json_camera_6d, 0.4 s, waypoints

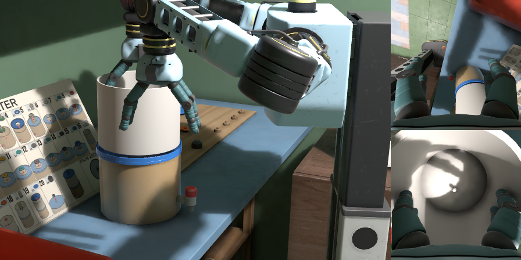R -125 -81 1384, -1 95 31, 98 -5 17, 112, tips 18 -83 123, 19 77 125, -19 76 125, -19 -82 122. L -66 -14 1143, 0 95 32, -99 -4 12, 112, tips 18 66 131, 19 -66 131, -19 -66 131, -19 66 131. Base. Camera 640, 1 -95 -31
{"right": {"position": [-0.125, -0.081, 1.384], "rotation": [-0.178, -0.311, 0.934, 0.984, -0.047, 0.172], "gripper": 0.112, "thumb": [0.018, -0.083, 0.123], "index": [0.019, 0.077, 0.125], "middle": [-0.019, 0.076, 0.125], "ring": [-0.019, -0.082, 0.122]}, "left": {"position": [-0.066, -0.014, 1.143], "rotation": [-0.131, 0.313, -0.941, -0.991, -0.045, 0.124], "gripper": 0.112, "thumb": [0.018, 0.066, 0.131], "index": [0.019, -0.066, 0.131], "middle": [-0.019, -0.066, 0.131], "ring": [-0.019, 0.066, 0.131]}, "base": [0.000, 0.000, 0.000]}

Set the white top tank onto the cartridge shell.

{"right": {"position": [-0.124, -0.068, 1.389], "rotation": [-0.181, -0.308, 0.934, 0.983, -0.049, 0.175], "gripper": 0.112, "thumb": [0.025, -0.114, 0.083], "index": [0.019, 0.118, 0.072], "middle": [-0.019, 0.118, 0.072], "ring": [-0.019, -0.118, 0.071]}, "left": {"position": [-0.065, -0.014, 1.142], "rotation": [-0.131, 0.312, -0.941, -0.991, -0.046, 0.123], "gripper": 0.112, "thumb": [0.018, 0.066, 0.131], "index": [0.019, -0.067, 0.131], "middle": [-0.019, -0.066, 0.131], "ring": [-0.019, 0.066, 0.132]}, "base": [0.000, 0.000, 0.000]}
